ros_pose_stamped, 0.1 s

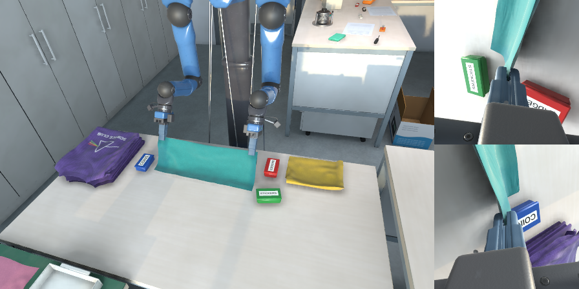R 452 -211 922, 51 -1 -86, 86 -1 51, 3. L 456 217 921, 51 -1 -86, -86 0 -51, 3. Base. Camera 1346 436 1713, -72 -30 -63, -32 94 -8
right_pose: {position: {x: 0.4522, y: -0.2109, z: 0.9218}, orientation: {x: 0.687, y: 0.676, z: 0.187, w: 0.190}}
right_gripper: {position: 0.0028}
left_pose: {position: {x: 0.4559, y: 0.2175, z: 0.9206}, orientation: {x: -0.679, y: 0.684, z: -0.191, w: 0.185}}
left_gripper: {position: 0.0027}
base: {forward: 0.0000, left: 0.0000, turn_left: 0.000}

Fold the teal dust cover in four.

right_pose: {position: {x: 0.4341, y: -0.2104, z: 0.9078}, orientation: {x: 0.681, y: 0.676, z: 0.198, w: 0.199}}
right_gripper: {position: 0.0048}
left_pose: {position: {x: 0.4379, y: 0.2175, z: 0.9072}, orientation: {x: -0.676, y: 0.681, z: -0.201, w: 0.195}}
left_gripper: {position: 0.0042}
